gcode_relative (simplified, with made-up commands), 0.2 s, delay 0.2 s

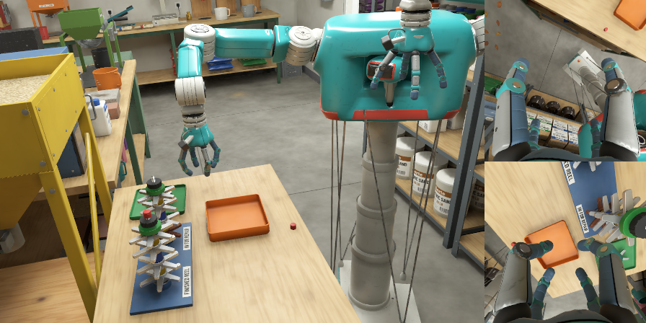R 423 -526 1088, 0 0 -100, -76 -65 -1, 53, tips 0 -33 123, 33 0 124, 0 33 123, -33 0 123. L 418 -18 1305, 0 0 -100, 0 -100 0, 126, tips 0 73 123, 73 0 123, 0 -73 123, -73 0 123. Base. Camera 1358 -209 1597, -87 -19 -46, -17 98 -8

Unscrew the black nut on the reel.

T1 G91 G1 X10.8 Y-38.9 Z5.1 A0.2 B0.1 C-8.0 S53.1
